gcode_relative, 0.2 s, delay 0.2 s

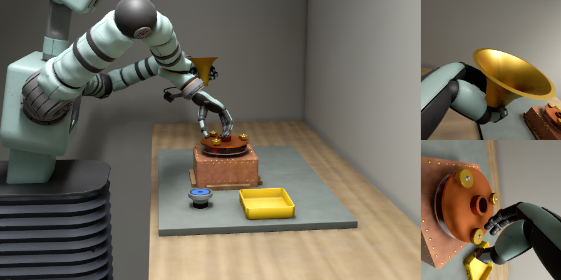R 491 -165 995, 6 -50 -87, 96 26 -8, 33, tips 13 16 104, 20 62 105, 5 62 105. L 498 303 1079, 0 -95 -31, -100 0 0, 29, tips 13 -18 104, 20 -59 105, 5 -60 105. Base. Camera 349 -1661 1363, 8 97 -25, 100 -9 -1

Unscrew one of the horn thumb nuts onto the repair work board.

T1 G91 G1 X0.6 Y1.7 Z-0.3 A-1.9 B-1.9 C-13.6 S33.2
T2 G91 G1 X0.2 Y0.4 Z-0.2 A0.0 B0.0 C0.0 S13.6
